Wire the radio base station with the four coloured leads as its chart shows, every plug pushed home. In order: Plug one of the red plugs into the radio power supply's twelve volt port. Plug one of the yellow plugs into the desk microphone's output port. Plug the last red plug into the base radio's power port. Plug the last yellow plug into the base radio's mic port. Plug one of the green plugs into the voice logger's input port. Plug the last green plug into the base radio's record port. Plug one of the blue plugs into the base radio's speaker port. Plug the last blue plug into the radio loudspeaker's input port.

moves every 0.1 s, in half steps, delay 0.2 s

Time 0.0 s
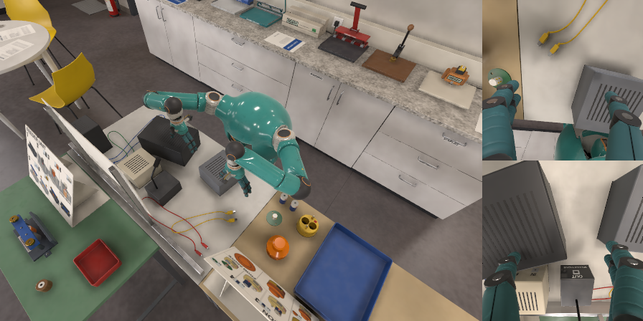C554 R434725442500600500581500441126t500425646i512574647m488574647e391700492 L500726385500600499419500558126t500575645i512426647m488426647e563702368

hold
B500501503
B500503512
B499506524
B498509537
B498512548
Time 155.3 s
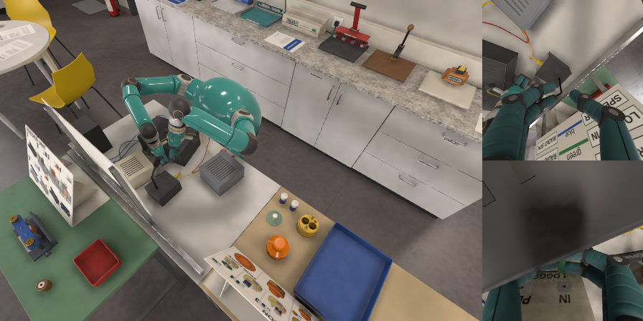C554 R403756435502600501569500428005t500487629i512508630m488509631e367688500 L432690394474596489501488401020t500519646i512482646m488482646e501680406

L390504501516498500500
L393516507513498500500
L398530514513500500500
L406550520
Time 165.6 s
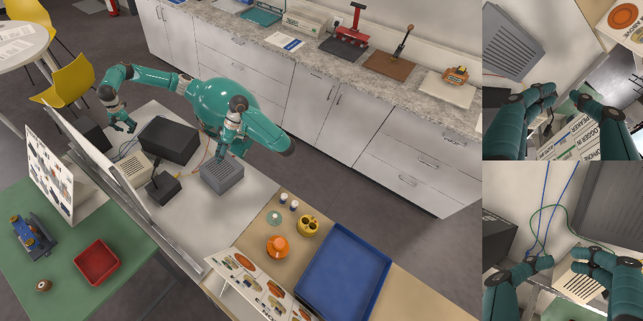C554 R361723456500600500600500492022t500480629i512519631m488519630e352684528 L486691394469588464502463407020t500519645i512482646m488483646e554695415

hold
hold
hold
B500499502
B498495506
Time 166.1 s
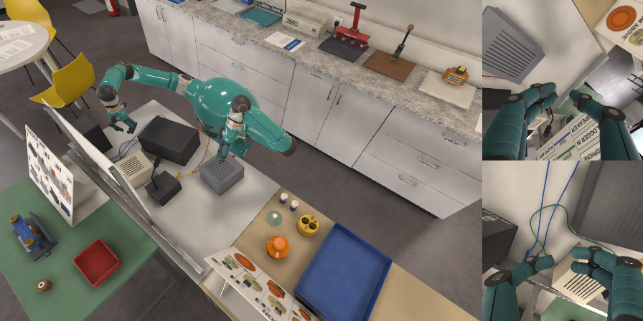C554 R361723456500600500600500492022t500480629i512519631m488519630e352684528 L487691394468588464502462407020t500519645i512482646m488483646e554695415

B495490513
B493484520
B491479526
B490475532
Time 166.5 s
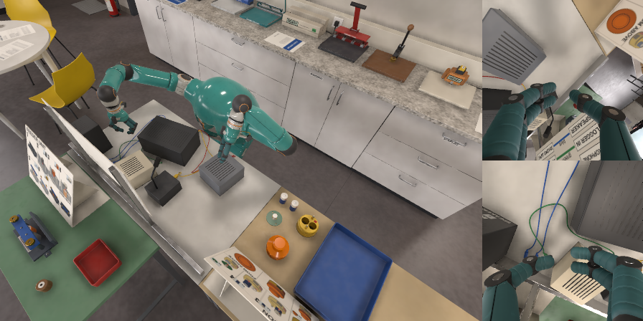C554 R362723456500600500600500494022t500480629i512519631m488519630e351684528 L488691396469588463504463407020t500519645i512482646m488483646e556695419

B488471537
B487468541
B486465545
B485463547
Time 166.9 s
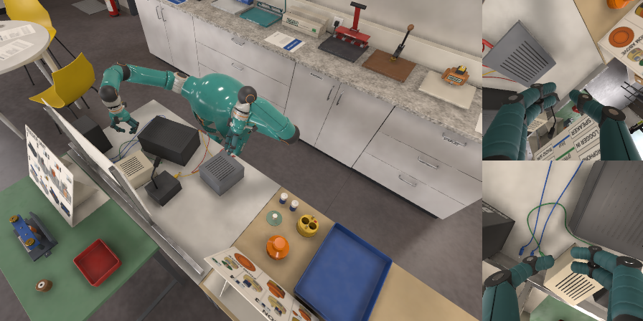C554 R365723455500600500600500504022t500480629i512519631m488519630e346684525 L497691409473588460514462408020t500519645i512482646m488483646e562695442

B485463548
B485463548
B485463548
B485464546
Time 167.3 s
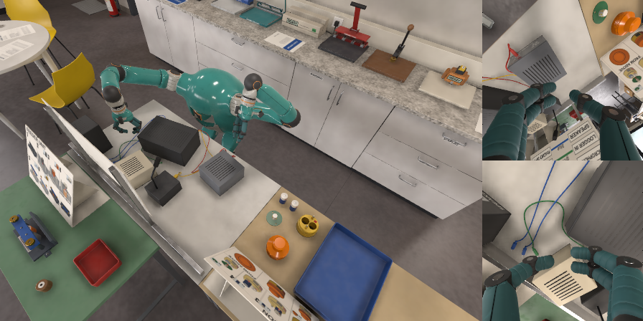C554 R368723455500600500598500518022t500480629i512519631m488519630e340684521 L506691428479588457526462411020t500519645i512482646m488483646e566695470

B486467543
B488470539
B489473534
B491477529
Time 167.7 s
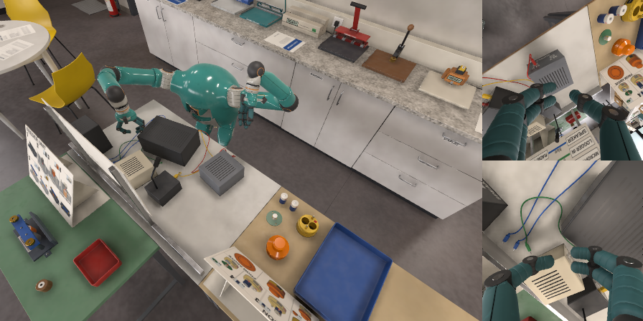C554 R372723455500600500595500531022t500480629i512519631m488519630e335684517 L512691447485588454538462416020t500519645i512482646m488483646e566695496

B493482523
B495488516
B497493509
hold
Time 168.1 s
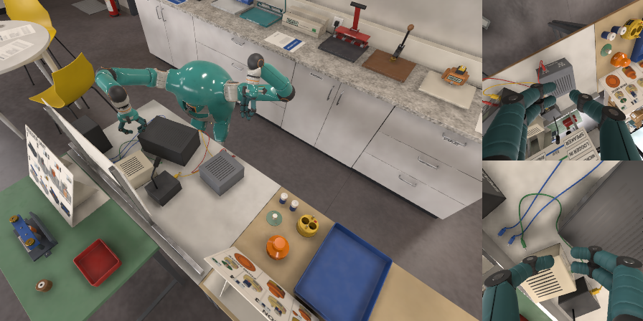C554 R374723456500600500592500539022t500480629i512519631m488519630e333684514 L513691459489588453545462419020t500519645i512482646m488483646e564695509

hold
hold
hold
hold
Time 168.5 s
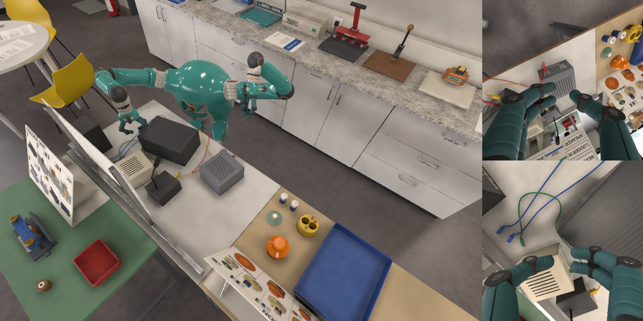C554 R374723455500600500592500540022t500480629i512519631m488519630e332684514 L514691460489588453546462419020t500519645i512482646m488483646e564695510

R483512486500494500500t500501500i500499500m500499500
R465524473500488500500
R451536459500482500500
R440540450500478500500
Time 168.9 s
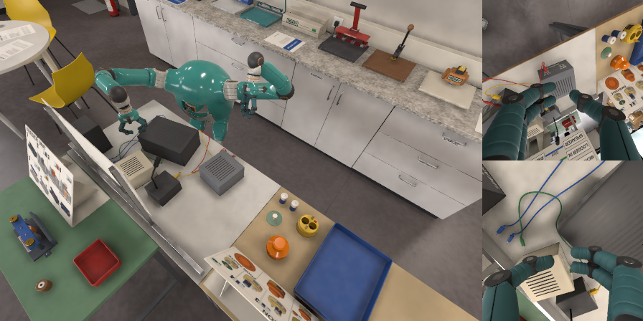C554 R372725454500600500590500543021t500480629i512518630m488518630e332686514 L514691460489588453546462419020t500519645i512482646m488483646e564695510

R435546447500478500500
R434546448499480502500
R439544452499482502500e505524484
R448540457499486502500e510518485
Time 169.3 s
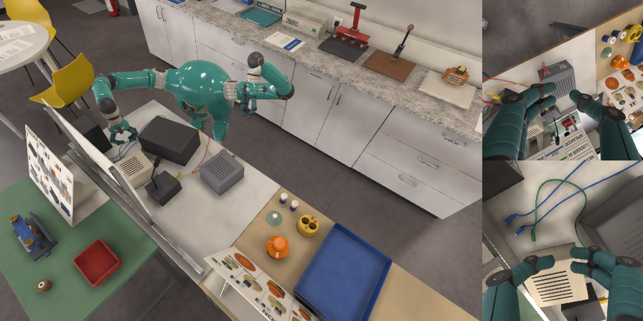C554 R359734443501600501583499556020t500481629i512518630m488518630e331693510 L514691460489588453546462419020t500519645i512482646m488483646e564695510

R457538464499490502500
R465536473499494502500
R478536483
R489530491
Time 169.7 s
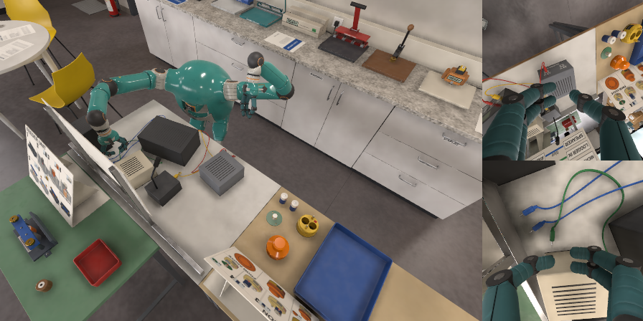C554 R348742435500600501577500563020t500481629i512518630m488518630e333697506 L514691460489588453546462419020t500519645i512482646m488483646e564695510

R495518496
hold
hold
R500500500
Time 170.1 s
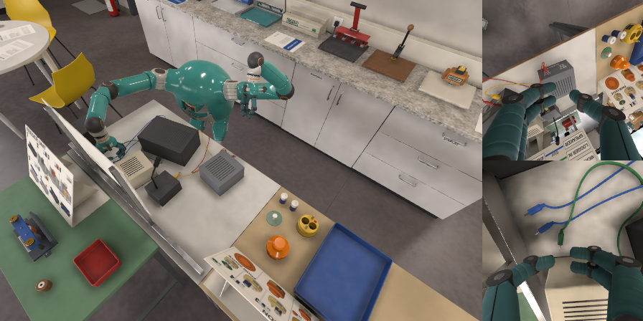C554 R346748433500600500577500564020t500481629i512518630m488518630e333699506 L514691460489588453546462419020t500519645i512482646m488483646e564695510

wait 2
R498522503500498500500
R493544505498496499500
R491554508500496497500
R492554507501496498500
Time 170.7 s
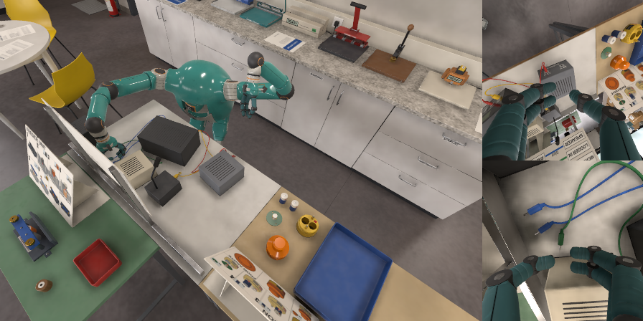C554 R346751433500600500576500565020t500481629i512518630m488518630e331701507 L514691460489588453546462419020t500519645i512482646m488483646e564695511

R493554505500496500500e487516507
R495552503500496500500
R496542505
R498532503
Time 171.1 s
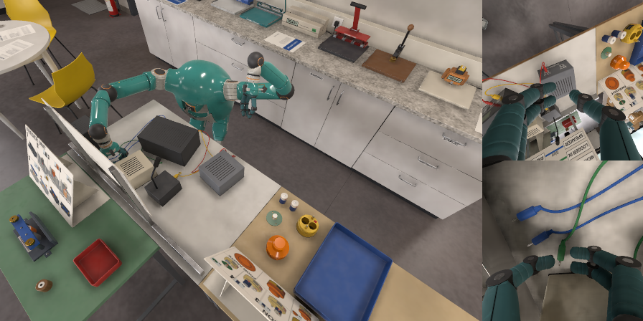C554 R344762435500600500574500567020t500481629i512518630m488518630e328706508 L514691460489588453546462419020t500519645i512482646m488483646e564695510

R500516500
hold
hold
Rt500503501i500497501m500497501
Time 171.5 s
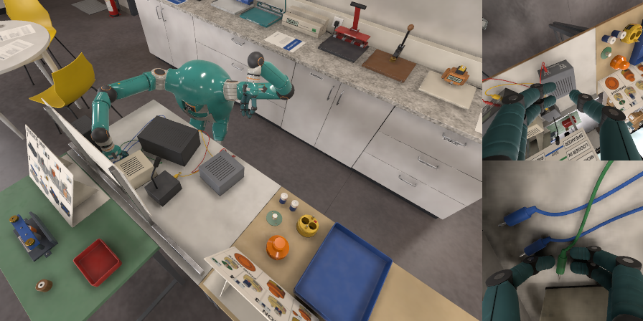C554 R344767435501600500574500567020t500481629i512518630m488518630e327707508 L514691460489588453546462419020t500519645i512482646m488483646e564695510

Rt500504501i500496501m500496501
R498508499i500496501m500496501
R498506499t500503501i500496501m500495501
Rt500503500i500496500m500495500
Rt500503500i500495500m500495500
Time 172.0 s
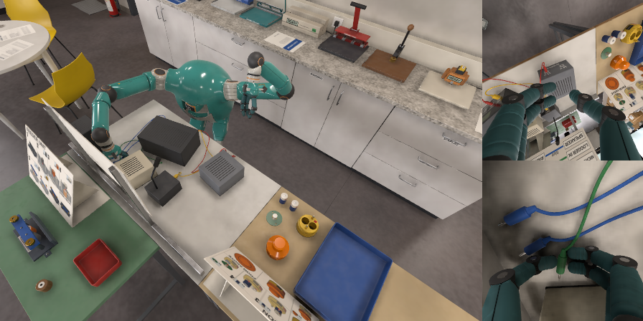C554 R344766435501600500574500567012t500485629i512514630m488513630e327707508 L514691460489588453546462419020t500519645i512482646m488483646e564695510

Rt500499500i500495500m500499500
Rm500501500
Rt500501500i500499500m500499500
Rt500504499i500498499m500497499
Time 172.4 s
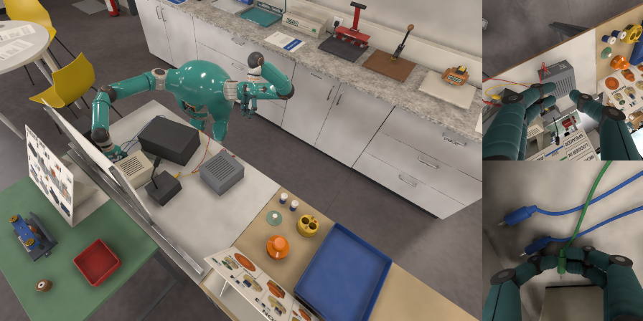C554 R344766435501600500574500567009t500485629i512510630m488511630e327707508 L514691460489588453546462419020t500519645i512482646m488483646e564695510

Rt500507497i500497498m500495498
Ri500496498m500494498
hold
hold
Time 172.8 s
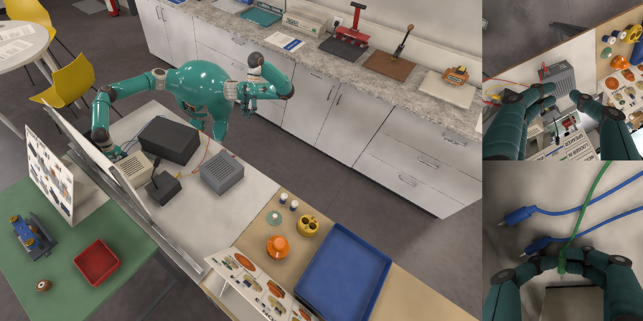C554 R344767435501600500574500567007t500487629i512510630m488510630e327707508 L514691460489588453546462419020t500519645i512482646m488483646e564695510

hold
hold
hold
hold
hold
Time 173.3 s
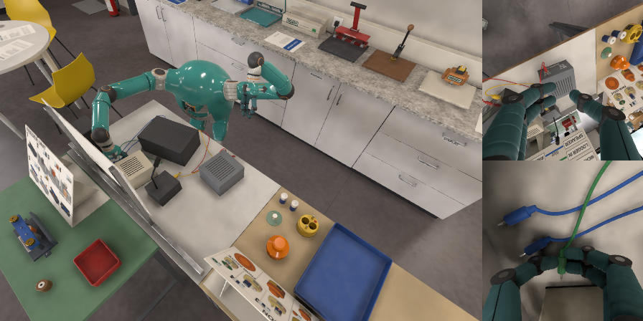C554 R344767435501600500574500567006t500487629i512510630m488510630e327707508 L514691460489588453546462419020t500519645i512482646m488483646e564695510

hold
hold
hold
hold
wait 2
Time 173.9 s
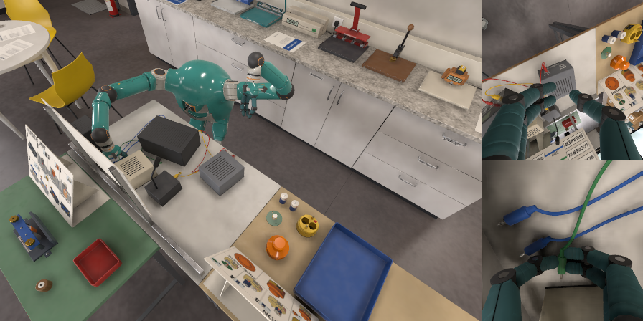C554 R344767435501600500574500567006t500487629i512510630m488510630e327707508 L514691460489588453546462419020t500519645i512482646m488483646e564695510

hold
hold
hold
hold
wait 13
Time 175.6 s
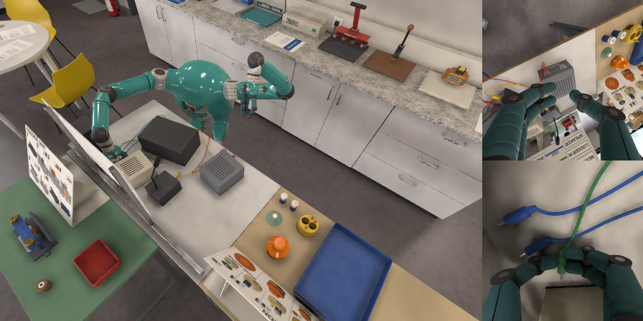C554 R344767435501600500574500567006t500487629i512510630m488510630e327707508 L514691460489588453546462419020t500519645i512482646m488483646e564695510

hold
R500488500
R500472503
R501448511
R502432524500502500500
R503424538500506500500
